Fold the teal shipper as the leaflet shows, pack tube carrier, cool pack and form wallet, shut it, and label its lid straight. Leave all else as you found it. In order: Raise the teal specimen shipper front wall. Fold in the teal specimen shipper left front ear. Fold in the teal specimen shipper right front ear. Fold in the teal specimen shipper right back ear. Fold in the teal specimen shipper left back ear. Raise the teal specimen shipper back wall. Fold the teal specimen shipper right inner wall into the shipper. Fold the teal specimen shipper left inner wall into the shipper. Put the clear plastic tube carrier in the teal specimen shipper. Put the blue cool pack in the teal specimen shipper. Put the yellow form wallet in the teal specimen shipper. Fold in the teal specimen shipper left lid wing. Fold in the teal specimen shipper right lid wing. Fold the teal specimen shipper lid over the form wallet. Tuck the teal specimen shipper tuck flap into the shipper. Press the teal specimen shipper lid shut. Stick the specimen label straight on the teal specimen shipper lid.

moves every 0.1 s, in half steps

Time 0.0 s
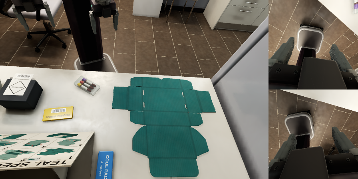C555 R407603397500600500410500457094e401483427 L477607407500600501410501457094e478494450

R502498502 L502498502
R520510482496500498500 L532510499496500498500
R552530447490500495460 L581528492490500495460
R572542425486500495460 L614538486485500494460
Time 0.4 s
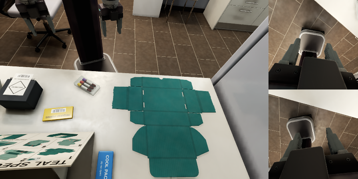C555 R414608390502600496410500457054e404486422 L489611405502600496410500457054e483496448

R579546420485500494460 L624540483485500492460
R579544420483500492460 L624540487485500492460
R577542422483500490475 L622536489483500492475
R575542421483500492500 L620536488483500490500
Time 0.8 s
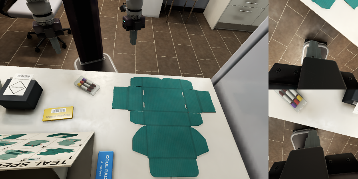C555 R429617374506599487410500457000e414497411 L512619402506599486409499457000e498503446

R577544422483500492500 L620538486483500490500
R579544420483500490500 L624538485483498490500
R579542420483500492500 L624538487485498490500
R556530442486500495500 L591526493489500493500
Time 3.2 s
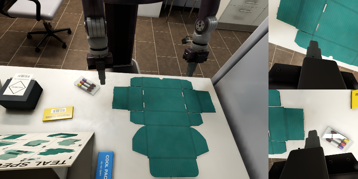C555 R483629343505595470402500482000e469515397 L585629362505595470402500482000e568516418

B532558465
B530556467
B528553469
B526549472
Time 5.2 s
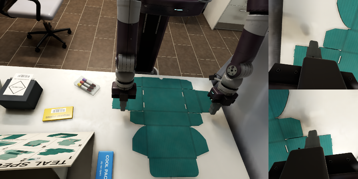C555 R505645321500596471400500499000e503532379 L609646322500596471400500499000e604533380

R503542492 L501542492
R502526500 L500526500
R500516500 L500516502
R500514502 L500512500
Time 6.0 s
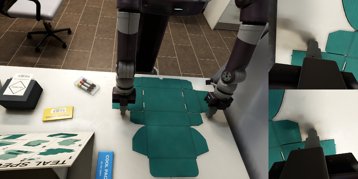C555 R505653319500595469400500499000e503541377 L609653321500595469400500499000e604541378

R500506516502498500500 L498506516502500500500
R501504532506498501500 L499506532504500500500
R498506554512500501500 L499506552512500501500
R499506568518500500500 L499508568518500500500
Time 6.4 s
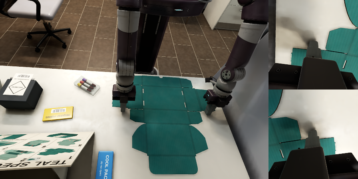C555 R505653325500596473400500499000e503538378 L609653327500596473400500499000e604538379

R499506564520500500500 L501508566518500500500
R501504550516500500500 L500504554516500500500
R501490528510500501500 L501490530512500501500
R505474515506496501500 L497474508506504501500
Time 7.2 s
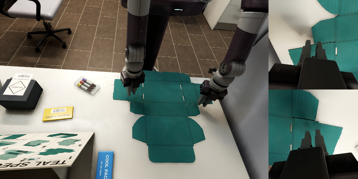C555 R514645343501599489406498465014e509526382 L600647334498599490405502532016e599531379

R559474569515432506500 L444478498513564495500
R559478569515432506514 L442484500513564495516
R561486567510432503500 L436492499509564495500
R564496561504432500513 L430502499504566496515
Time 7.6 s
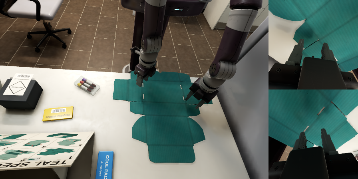C555 R529641359500600499441499419052e519520386 L585644333500600500437500578061e590532379

R564504559502430500500 L426508500500566500500
R566506557500430500514 L426514500500566500514
R566508557500432500500 L426516500500566500500
R562508557496436498513 L430520501500562502515
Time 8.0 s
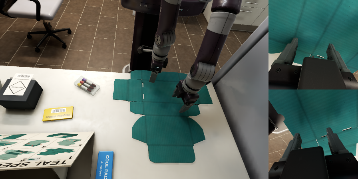C555 R541643370499600500484499401067e531519392 L571647333501600500478500597077e580537379

R539508548475458487500 L452526501498542502500
R512508541454482475500 L476530503498520500500
R498508538445492470500 L490524503500508500500
R498504538447492470500 L498514500
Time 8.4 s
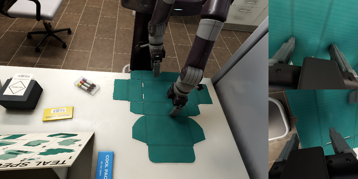C555 R546645379516595472503472404080e535520398 L564653333500600500499500600092e575544379

R499500526468496481500 L500510500
R499498510489500493500 L500510500
R500500502498500498500
hold
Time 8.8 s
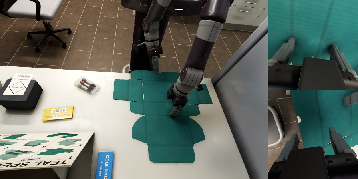C555 R546645383525588459501458409080e536525399 L564654333500600501499499600092e576546379

hold
hold
R502528496
R503550488
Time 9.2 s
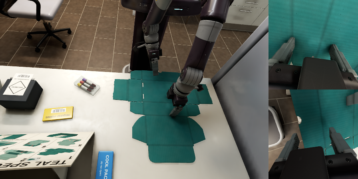C555 R547649382525588460501458409080e536528398 L564654333500600501499499600092e576546379

R502534480
R501504476500502502500
R498472478506504505500
R500448478513504507500
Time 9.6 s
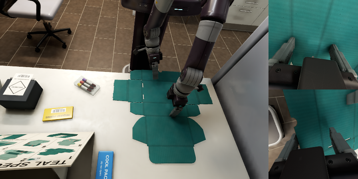C555 R546650378523589461501460408081e535529396 L563654333500600501499499600091e576546379

R503446468525504513500
R504454458532506517495
R507468454538508520500
R506484462538506520469
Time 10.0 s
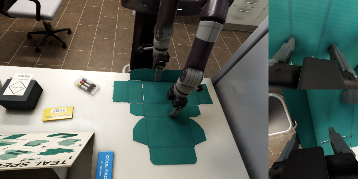C555 R547641370506599488502488401063e533517395 L563654332500600501500499600091e576546379

R503496488530502505500
R499502508517502490470
R501502510507502489500
hold
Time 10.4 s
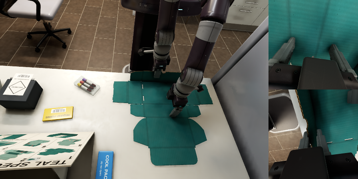C555 R547641371510600501501501400020e530518393 L563654332500600501500499600091e576546379

hold
R500498500498500500479
hold
hold
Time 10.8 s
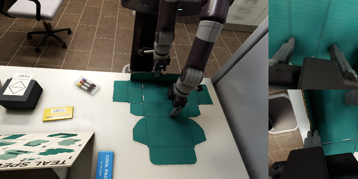C555 R547641370510599499502499400003e530518393 L563654332500600501500499600092e576546379

hold
L503504506
L511474507
Re501498490 L523442508e506474501
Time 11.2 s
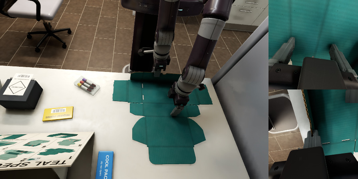C555 R547641370510599499501499400003e530518393 L565650333500600501499499600092e576543379

L542426519498500502500
L563430537498500504492
L575440548500498504500
L578450559502498504488
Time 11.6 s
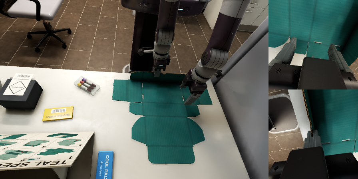C555 R547641371510599499501499400002e530518392 L579636341497600499499501600072e585526384

L568464578504500500500
L554478596506500499493
L543488607508500497500
L537494610508500497494
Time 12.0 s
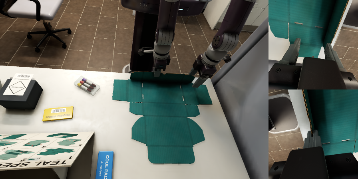C555 R547641371510599499501499400002e530518392 L590632361497600503500497600059e592513392

L532496612508500497500
L531500610508500497494
L524518593506500497500
L519532568506498497500
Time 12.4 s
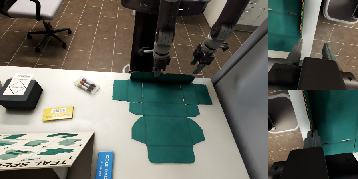C555 R547641371510599499501499400002e530518392 L596634383499600507500493600053e596509397

L510522539
L503506514
hold
hold
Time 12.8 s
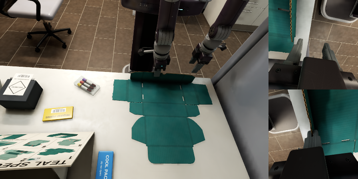C555 R547641371510599499501499400002e530518392 L597636385500600509499491600053e597511397

hold
hold
hold
R498498504 L498498502
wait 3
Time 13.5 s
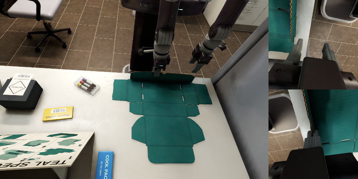C555 R547641371510599499501499400002e530517392 L597636386500600509499491600053e597511397

L495522491
L492544479
L488532463498500500500
L481508450496500500500
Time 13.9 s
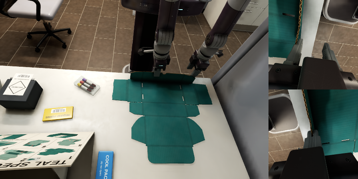C555 R547641371510599499501499400002e530517392 L595643379500600508499492600053e595517393

R500500504 L469498452496500500500
L456498461494500501500
L446498476494500501500
L441500488494502499496
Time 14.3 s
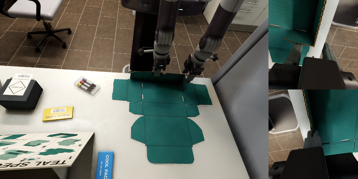C555 R547641371510599499500499400002e530517392 L585643372500600505498495600053e589519391

L444502494492502501500
L454502499490500501500
L474502501
L492500501498500502500
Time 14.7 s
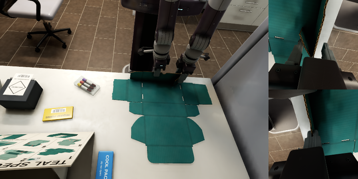C555 R547641371510599499501499400002e530517392 L577644371501600500499500600049e582520392

hold
L500498502500500502473
hold
hold
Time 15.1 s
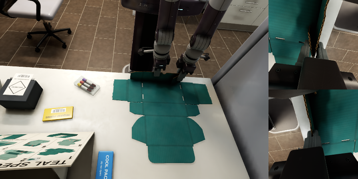C555 R547641371510599500501499400002e530518392 L577644371499600500499500600022e582519392

hold
hold
hold
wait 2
L500498502500500500478
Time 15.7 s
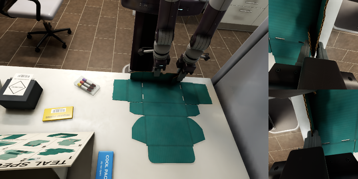C555 R547641371510599500501499400002e530518392 L577644371499600500499500600022e582519392

hold
hold
hold
hold
hold
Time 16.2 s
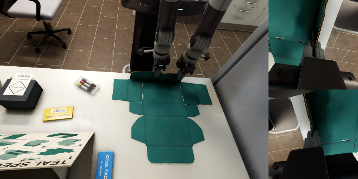C555 R547641371510599500501499400002e530518392 L577644371499600500498500600011e582519392

R498500502502500500525
hold
R500498502
hold
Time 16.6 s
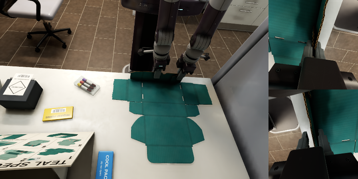C555 R547641371510600500501500400027e530518392 L577644371499600500498500600011e582519392

R498494502
R481468504
R461444510500498500507
R435456525504498504500
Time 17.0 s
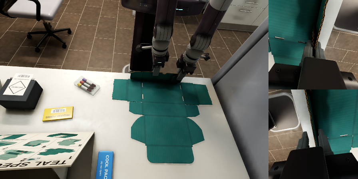C555 R543634372510599500501500400027e526511394 L577644371499600500499500600011e582519392

R413478539509500509514
R403488544511500511500
R405496546509500513506
R423514542507500511500
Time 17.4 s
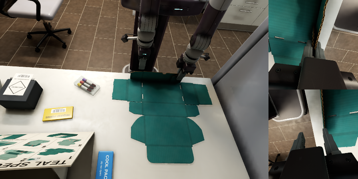C555 R523631380503600506501506400047e516506394 L577644371499600500498500600011e582519392

R448528535505500507500
R474522521
R491508509
hold
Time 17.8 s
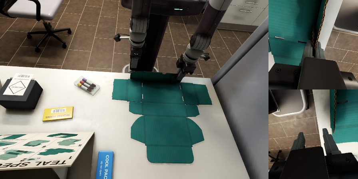C555 R516635384500600509501509400047e513509392 L577644371499600500498500600011e582519392

hold
hold
hold
R500498500
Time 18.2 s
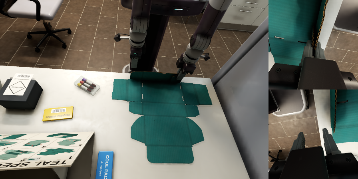C555 R516636384500600509501509400047e513509392 L577644371499600500498500600011e582519392

hold
hold
hold
R501522492
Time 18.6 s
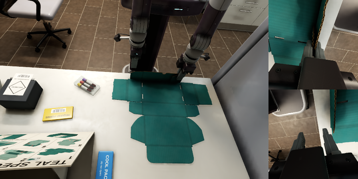C555 R516635384500600509501509400047e513509392 L577644371499600500498500600011e582519392

R500544480500502500500
R506532464
R515510451496500500500
R529500453494500501500
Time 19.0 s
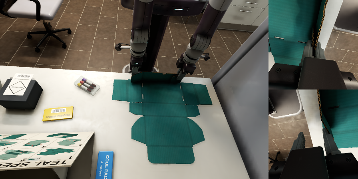C555 R518642375500600508500508400047e514516387 L577644371499600500498500600011e582519392

R544498462494500501500
R555498478494500499500
R557500490494500499500
R553502495492500499500
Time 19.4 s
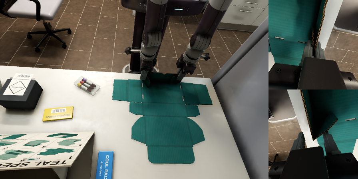C555 R529642371499600503500503400047e522518388 L577644371499600499498500600011e582519392

R544504499492498499475
R526502501494498497500
hold
hold
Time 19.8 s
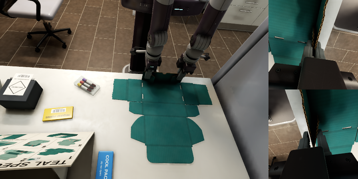C555 R534643370500600500500500400022e526518389 L577644371499600500499500600011e582519392

R500498502500500500478
hold
hold
hold
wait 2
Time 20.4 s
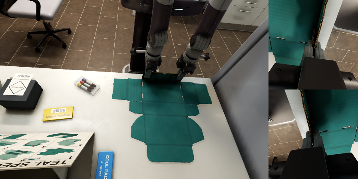C555 R534643370500600500500500400009e526518389 L577644371499600499498501600009e582519392

R500498502500498500517
hold
hold
hold
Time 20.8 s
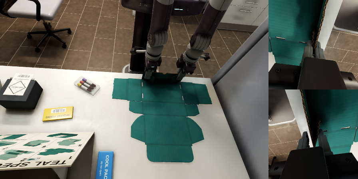C555 R534643370500600500500500400026e526518389 L577644371499600499498501600009e582519392

R496498502
R476490501
R454482499500502500522
R448470493500512498500
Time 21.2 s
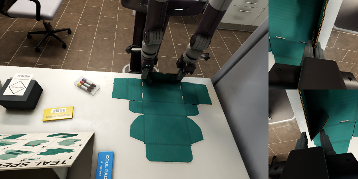C555 R528640370500600500499500400047e522516389 L577644371499600500499500600009e582519392

R453464485502524496500
R470470477503544492500
R487482474505562488500
R493488473507568487500
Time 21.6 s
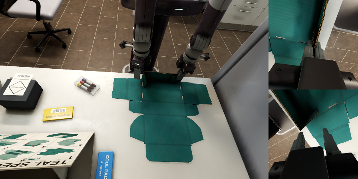C555 R522635364508600502462505408048e513512389 L577644371499600499499500600009e582519392

R493490471505570486500
R491488469505570486500
R491488469505570486500
R493488469505570486500
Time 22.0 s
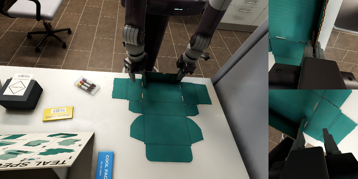C555 R520633357519598499421515441048e507513387 L577644371499600499499500600009e582519392

R493488469505570486500
R491490469505570486500
R490492465505566486500
R485496448504552480500
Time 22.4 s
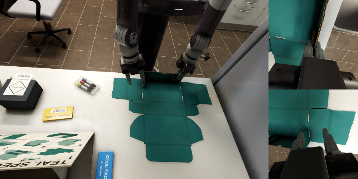C555 R518631349527596492404526488048e502513387 L577644371499600499499501600009e582519392

R481498430503534476504
R475504409501516470500
R474510401499504468504
R480508438498500480500 L500500502
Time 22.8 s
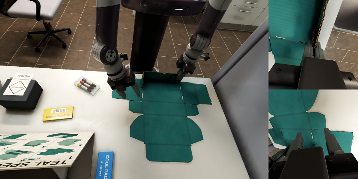C555 R513633330546588490411546501056e492526380 L577644371499600500499500600009e582519392

R492502481
hold
hold
R502498502
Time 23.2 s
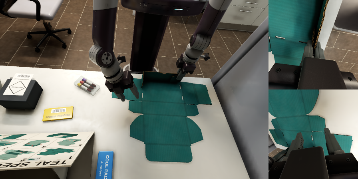C555 R513633329547588490412547500056e491529380 L577644371499600499499501600009e582519392

hold
R502502502
R503518510 L504496502502500504500
R505538515500502500500 L506490503501500510500
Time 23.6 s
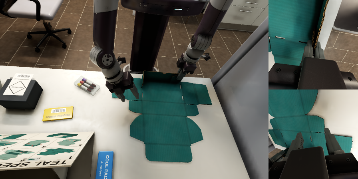C555 R513636330547588489412547500056e491530380 L577643371497600500499500600009e583519392

R509546511 L508488501501500514500
R514546505 L506490501501500514500
R518540502 L504494500
R520530502 L502496502
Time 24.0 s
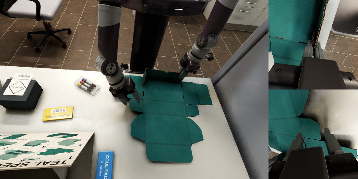C555 R516645331547588490412547501056e492538378 L578642371490600500499500600009e587518395

R524518503
R524504501 L500498502500500502500
R518478502
R510452503
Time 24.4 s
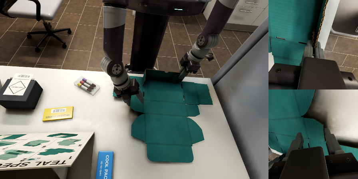C555 R521644331546588489412547501056e495538378 L578641371490599500499500600009e588518395

R512448503500500502500
R516454502500500504500 L500500502
R524466503501500508500 L500502502500500496500
R530480501501500512494 L498504504501500494500
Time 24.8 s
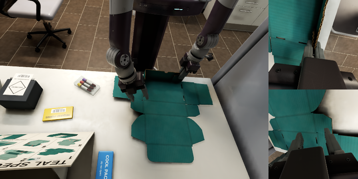C555 R525636331542590489409542501055e499529380 L578642371491600499499501600009e587518395

R538496502500500516500 L498504504501500492500
R546506501502500522500 L496506502501500492500
R552514499501500524500 L496506502503500492500
R554522500499500526500 L498504504501500492500
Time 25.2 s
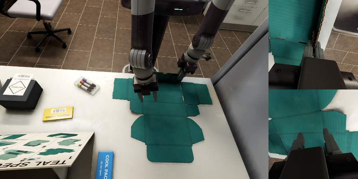C555 R535638331526596490404526501050e510528380 L577643371497600500498500600009e584519392

R552532501499500524500 L498504504501502494500
R548538501500500522500 L498502502501502494500
R536540502500500516500
R526538503499500510500
